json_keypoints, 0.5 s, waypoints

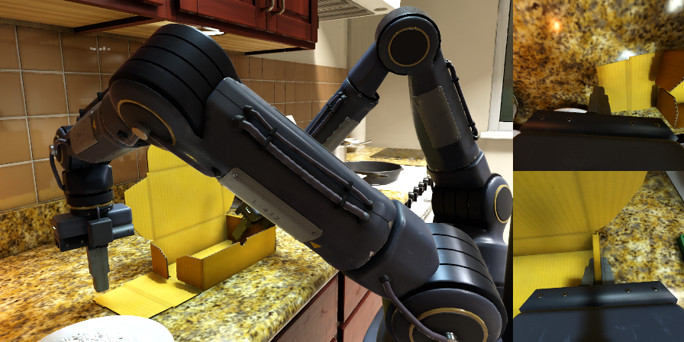R 521 -86 28, 66 -6 -75, -9 -100 0, 9. L 550 270 47, -3 0 -100, -35 -94 1, 0. Base. Camera 5 635 341, 54 -82 -19, -84 -54 -2
{"right": {"points": [441.6, -78.1, 117.4, 522.6, -71.2, 27.9, 520.0, -100.3, 28.0]}, "left": {"points": [553.9, 269.7, 167.3, 546.8, 260.3, 47.5, 553.7, 279.1, 47.2]}, "base": [0.0, 0.0, 0.000]}

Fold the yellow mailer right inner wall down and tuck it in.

{"right": {"points": [440.8, -77.0, 112.9, 521.5, -74.6, 23.5, 519.7, -94.5, 23.6]}, "left": {"points": [566.3, 288.0, 152.4, 560.1, 279.4, 32.5, 565.1, 298.8, 32.5]}, "base": [0.0, -0.1, 0.000]}
